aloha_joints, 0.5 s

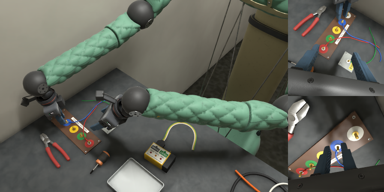R joints 48 9 -24 43 28 -93 -153, 965 -236 819, -13 7 -99, -31 -95 -2, 22. L joints 33 13 -40 85 46 -61 156, 871 -67 917, 37 -58 -72, -85 -52 -2, 70. Torso joints 883. Camera 1057 433 1585, -42 -54 -73, -79 61 0
[0.570, 0.233, -0.696, 1.481, 0.798, -1.062, 2.729, 0.64, 0.831, 0.157, -0.412, 0.751, 0.489, -1.629, -2.673, 0.20, 0.883]

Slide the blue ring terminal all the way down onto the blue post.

[0.570, 0.233, -0.696, 1.481, 0.798, -1.062, 2.729, 0.64, 0.844, 0.153, -0.418, 0.873, 0.474, -1.650, -2.616, 0.62, 0.883]
